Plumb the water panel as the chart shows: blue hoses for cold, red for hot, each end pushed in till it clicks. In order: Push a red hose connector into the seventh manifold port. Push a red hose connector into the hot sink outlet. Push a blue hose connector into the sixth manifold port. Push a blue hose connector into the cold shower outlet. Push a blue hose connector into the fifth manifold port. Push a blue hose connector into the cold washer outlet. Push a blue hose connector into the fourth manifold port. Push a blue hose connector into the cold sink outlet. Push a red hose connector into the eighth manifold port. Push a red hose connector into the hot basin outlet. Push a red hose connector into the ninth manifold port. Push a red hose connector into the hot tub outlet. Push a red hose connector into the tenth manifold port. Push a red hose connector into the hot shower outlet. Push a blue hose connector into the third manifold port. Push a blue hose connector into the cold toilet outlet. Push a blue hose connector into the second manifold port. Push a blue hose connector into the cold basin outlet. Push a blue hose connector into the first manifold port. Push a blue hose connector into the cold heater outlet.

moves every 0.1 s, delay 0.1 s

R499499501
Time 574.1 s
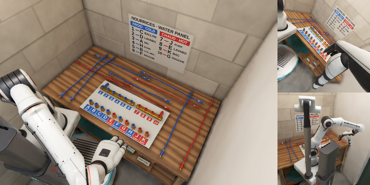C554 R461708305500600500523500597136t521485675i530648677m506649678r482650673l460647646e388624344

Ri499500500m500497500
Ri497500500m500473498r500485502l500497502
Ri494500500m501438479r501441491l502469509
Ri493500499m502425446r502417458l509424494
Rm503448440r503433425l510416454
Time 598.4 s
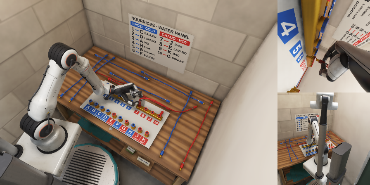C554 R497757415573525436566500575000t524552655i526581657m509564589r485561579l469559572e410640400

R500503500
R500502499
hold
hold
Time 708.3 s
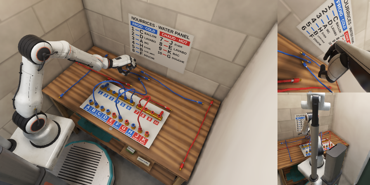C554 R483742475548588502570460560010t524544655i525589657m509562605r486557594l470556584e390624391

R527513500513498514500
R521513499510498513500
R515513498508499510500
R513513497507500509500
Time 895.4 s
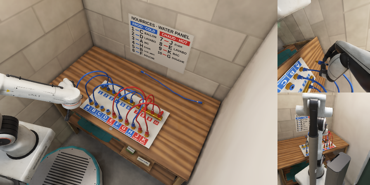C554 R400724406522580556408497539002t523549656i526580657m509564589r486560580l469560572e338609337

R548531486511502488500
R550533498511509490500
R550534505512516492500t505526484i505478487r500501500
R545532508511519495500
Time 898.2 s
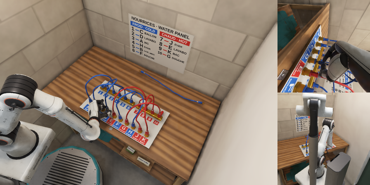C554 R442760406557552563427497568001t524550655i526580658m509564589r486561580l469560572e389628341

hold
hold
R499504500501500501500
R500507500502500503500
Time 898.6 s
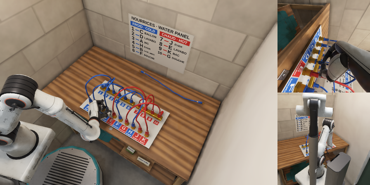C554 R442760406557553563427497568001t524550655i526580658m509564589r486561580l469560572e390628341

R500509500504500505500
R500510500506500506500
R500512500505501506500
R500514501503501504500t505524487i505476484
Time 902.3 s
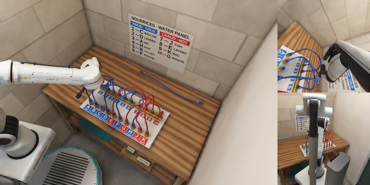C554 R434700422525588541434485573009t524545655i525588656m509561605r486557594l470556584e352611342

hold
hold
B503492500
B509479500
R503501500 B515466500
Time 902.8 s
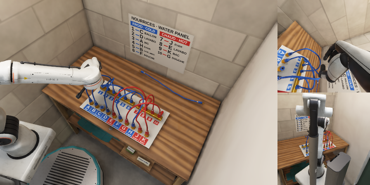C554 R436699422525587541434485574009t524545655i525588656m509561605r486557594l470556584e354611342

B520456500
B522451500
B523449500
B521454500
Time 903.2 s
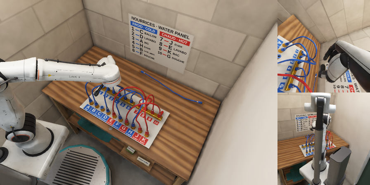C554 R458700426525588541434484574009t524545655i525588656m509561605r486557594l470556584e373611345

B517463500
B512473500
B505488500
hold
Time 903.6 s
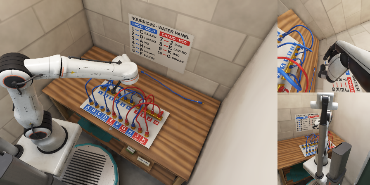C554 R474700429524588541434484573009t524545655i525588656m509561605r486557594l470556584e391611349

hold
hold
hold
hold
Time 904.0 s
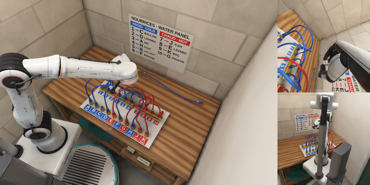C554 R473700429525588541434484573009t524545655i525588656m509561605r486557594l470556584e391611349

hold
R501501506499502502500
R505505514497505505500
R509512524495508508500
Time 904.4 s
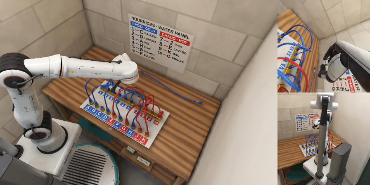C554 R474700431524589540436484575009t524545655i525588656m509561605r486557594l470556584e392611349

R513518531494511511500
R517525537494514513500
R520533541494516514500
R520537540496516513500
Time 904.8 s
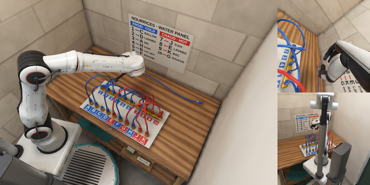C554 R480710445512596527454482587009t524545655i525588656m509561605r486557594l470556584e403615357

R520539539498516512500
R520540537500517512500
R520541537501518512500
R519540537502519511500
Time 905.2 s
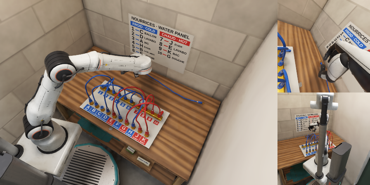C554 R488728462497598520480480596009t524545655i525588656m509561605r486557594l470556584e419626369

R518540537503520511500
R518540536504521511500
R519540535504522511500
R519540534504523511500
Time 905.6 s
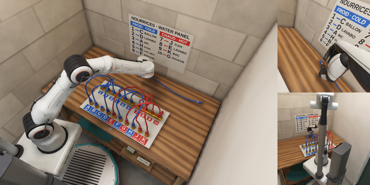C554 R495746479484596524514478597009t524545655i525588656m509561605r486557594l470556584e430640380

R518540532504523511500
R518539528504522510500
R516534523503518507500
R514526517503513504500
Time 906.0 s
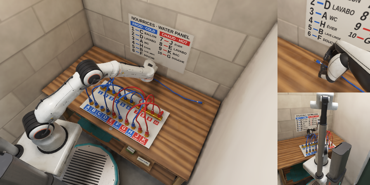C554 R502764493475591533546481586009t524545655i525588656m509561605r486557594l470556584e437655388

R511519512502508502500
R508511507
R504505504
hold
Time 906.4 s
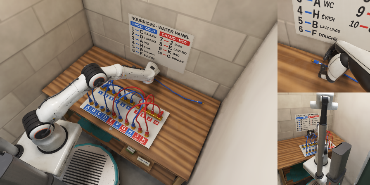C554 R507772498475590537555482581009t524545655i525588656m509561605r486557594l470556584e440665392

R499500500
hold
hold
hold
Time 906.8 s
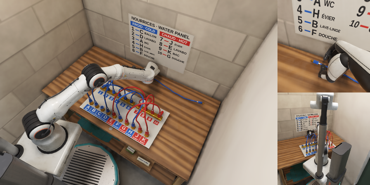C554 R507772498476590537555481581009t524545655i525588656m509561605r486557594l470556584e440666393

hold
R499497499
hold
hold
hold
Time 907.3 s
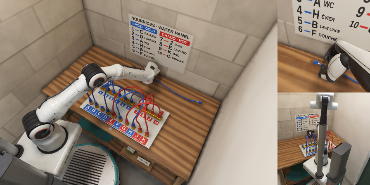C554 R507772498476590537555481581009t524545655i525588656m509561605r486557594l470556584e440665393

R499502500
R500506501
R500510502
R501512502
R499511500
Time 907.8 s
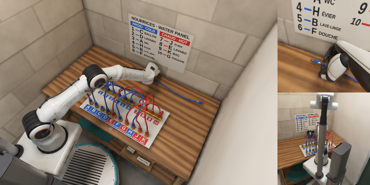C554 R507775499476590537555481581009t524545655i525588656m509561605r486557594l470556584e441668393

R497509497500500500500
R495504494498500501500
R494501491497501502500
R494497492497501502500
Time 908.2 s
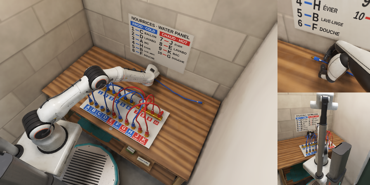C554 R507779498475590536555483582009t524545655i525588656m509561605r486557594l470556584e441670394

R495495495496500502500
R496491499496499502500
R497489501497499502500
R499488502498500501500
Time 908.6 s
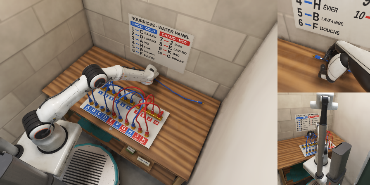C554 R505778496472591531556489582009t524545655i525588656m509561605r486557594l470556584e440667393

R499490502499500501500
hold
R499498499
hold
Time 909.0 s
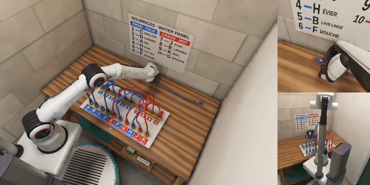C554 R504774497470591530556491582009t524545655i525588656m509561605r486557594l470556584e440666394

hold
R499499501501500499500
R500500502502500498500
R500502505503500497500
R501502507505500497500
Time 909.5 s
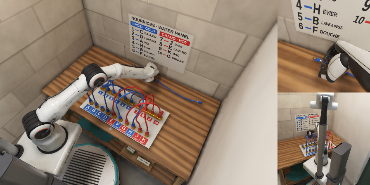C554 R505774497472591531556490582009t524545655i525588656m509561605r486557594l470556584e440666394

R501503507505500497500
R502503505503500497500
R501502504502500498500
R500500503
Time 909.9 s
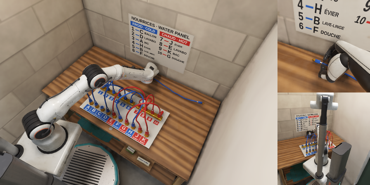C554 R506776501475590536555483582009t524545655i525588656m509561605r486557594l470556584e440669395

hold
R499499500
hold
hold
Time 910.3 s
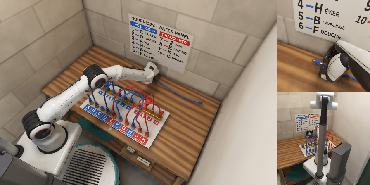C554 R506777502476590537555481581009t524545655i525588656m509561605r486557594l470556584e440670395

hold
R499500499
R499502499
R499503499
R499503499
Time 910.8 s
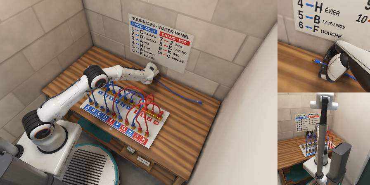C554 R506778502476590537555481581009t524545655i525588656m509561605r486557594l470556584e440670395

R499502499
R499502499
R499502500
hold
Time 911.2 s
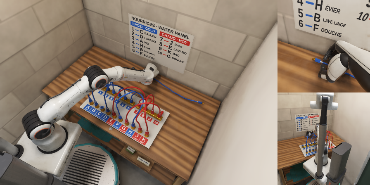C554 R506779501476590537555481581009t524545655i525588656m509561605r486557594l470556584e441671395

R498500499
R498501499
R499501499
R499501499
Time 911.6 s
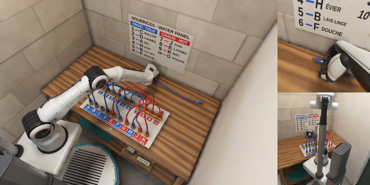C554 R506780501476590537555481581008t524545655i525588656m509561605r486557594l470556584e441672395

R499501499
R499502500
R499499499
Rt500499501
hold
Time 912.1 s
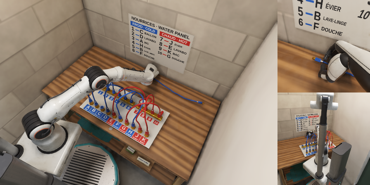C554 R506780501476590537555481581008t525546654i525588656m509561605r486557594l470556584e441672395

hold
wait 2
R498499499499500501500t499498501
R496499498497500503500
R495500496495500504500
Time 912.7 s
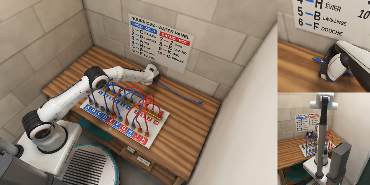C554 R506780501475590536555483582008t525545655i525588656m509561605r486557594l470556584e441672395

R494500493493500505500
R494499491494500504500
R494497491496500502500
R495493494t500499500
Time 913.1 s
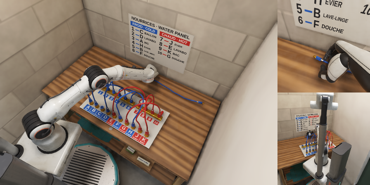C554 R503781498469591528556494583010t524544655i525588656m509561605r486557594l470556584e441672395

R498488497500500499500t500501499
R502483497502500499500
R505480497502500499500
R505484497501500499500
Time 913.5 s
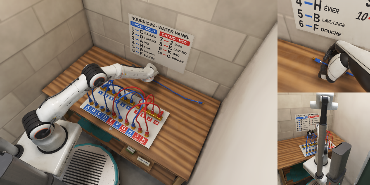C554 R504775496470591529556493582009t524544655i525588656m509561605r486557594l470556584e440667394

R502489498501500499500
R500495499
hold
hold
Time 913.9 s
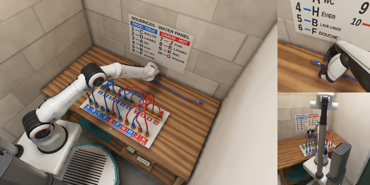C554 R505772496471591530556491582009t524545654i525588656m509561605r486557594l470556584e439665393

hold
R497501501
R495504504501502500500
R492508508501503501500
R490510510501503501500
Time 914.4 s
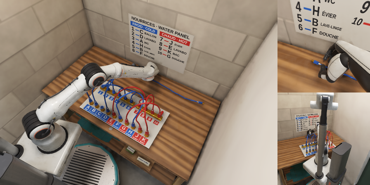C554 R504773497471591531557491581009t524545654i525588656m509561605r486557594l470556584e439665393

R491511510501503501500
R492511508501503501500
R494508505
R496504502
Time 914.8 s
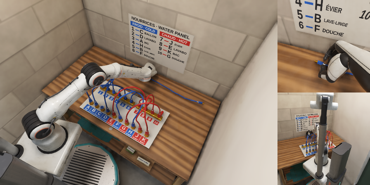C554 R501778501470590533561491579009t524545654i525588656m509561605r486557594l470556584e438667396

R498501500
R499500499
hold
hold
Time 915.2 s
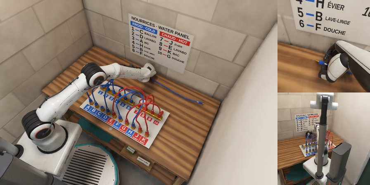C554 R500780502470590533561491578009t524545654i525588656m509561605r486557594l470556584e438668397

R499499499499500498500t500502500i500497500
R498499498498500498500t500505500i500495500
hold
Ri500495500
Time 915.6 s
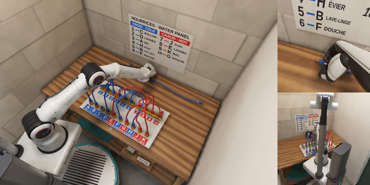C554 R500780502472591532561491579006t524547655i525586657m509561605r486557594l470556584e438667397

R499499500500500499500t500502500i500495500
Rt500502500i501495500
Rt500503500i501495500
R499498499t501503498i501495497m500501499
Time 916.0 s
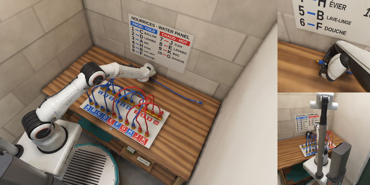C554 R500780502473591532561491579000t524550655i526581657m509561605r486557594l470556584e437667397

Rt502512493i502488492m500500496r500501496l500501497
Rt503521489i504481487m500499495r500500496l501500496
Rt503523488i505479487m500500495r500500496l501501496
R499497500t503524487i505477486m500500495r500500496l501501496
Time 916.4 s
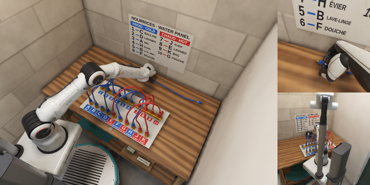C554 R500780502473591532561491579000t525550655i526580657m509561602r486558590l470556582e437667397

R499494500m500500496r500500496
R498488498500500501500m500500496r500501496l500501497
R495482494500499502500t503523488i505477485m500500496r500501496l500501497
R488475490499497502500m500500496r500501496l500501497
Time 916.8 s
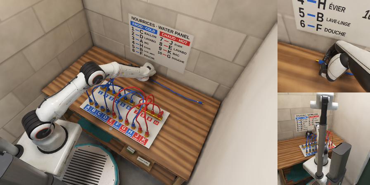C554 R500778502472591532561492578000t525551654i526580658m509561596r486558586l470557577e437666397

R478470486498494504500m500500496r499501496l500501497
R469467485498491505500
R460466486497488504500m500502498r499502498l500501498
R454466491497487503500
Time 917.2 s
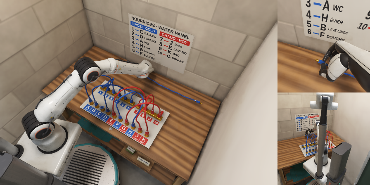C554 R491766496466590528556495583000t525551655i526580658m509562591r486559581l469559573e433654393

R450464497498486502500
R451465504500486501500
R452463512502487500500
R455462518504489500500
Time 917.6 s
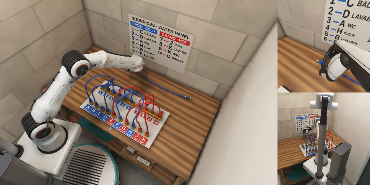C554 R471751494460590520539497592000t525551655i526580658m509563590r485560580l469560572e424641389

R458460523506490500500
R462460526507492500500
R464460529508494500500
R467459531510496501500
